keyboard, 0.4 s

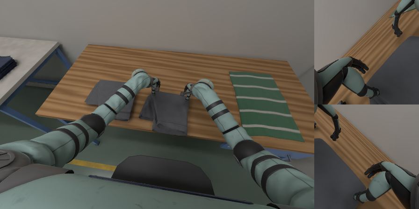R 169 601 457, -14 99 1, 9 0 100, 54, tips 13 6 105, 18 73 105, 3 73 105. L -7 601 497, 13 99 -5, -37 0 -93, 54, tips 13 -6 105, 18 -72 105, 3 -73 105. Base. Head 8 55. Camera 1472, 0 84 55, 100 0 0

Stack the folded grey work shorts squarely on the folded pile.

R> a1 f2 w3 L> f1 w2
